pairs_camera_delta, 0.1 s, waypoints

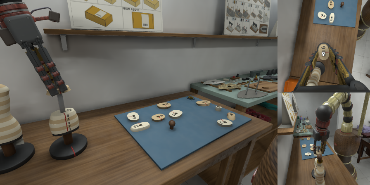R -248 -24 422, 21 84 49, 63 27 -73, 42. Camera 355, 1 -94 -34

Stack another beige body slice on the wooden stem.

position x=+0 y=+47 z=+17 rotation rx=+0.2 ry=+0.2 rz=+0.0 grip=-5
